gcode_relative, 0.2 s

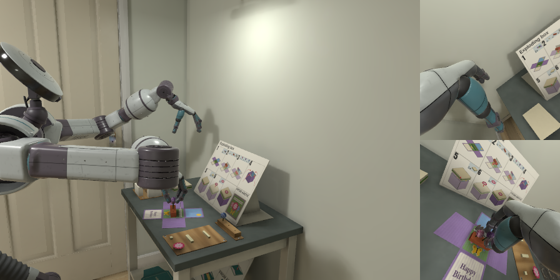R 656 -22 870, 4 -9 -100, 98 -20 6, 13, tips 21 40 153, 34 73 155, 9 75 154. L 834 370 1098, 0 0 -100, -100 0 0, 119, tips 22 14 152, 30 -130 154, 6 -130 154. Base. Camera 351 -1244 1400, 35 91 -21, 93 -36 2

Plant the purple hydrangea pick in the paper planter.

T1 G91 G1 X1.1 Y-1.2 Z-2.1 A0.0 B0.0 C0.0 S0.0
